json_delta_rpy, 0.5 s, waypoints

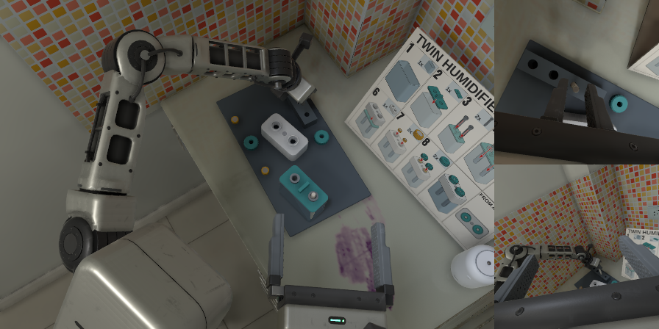R 363 80 544, 40 91 -10, 89 -41 -17, 110. L 523 481 103, 36 14 -92, 36 -93 0, 24. Base. Camera 258 -7 1108, 8 34 -94, 93 -36 -5

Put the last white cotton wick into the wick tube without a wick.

{"left": {"position": {"x": 2.8, "y": 1.6, "z": -8.2}}}
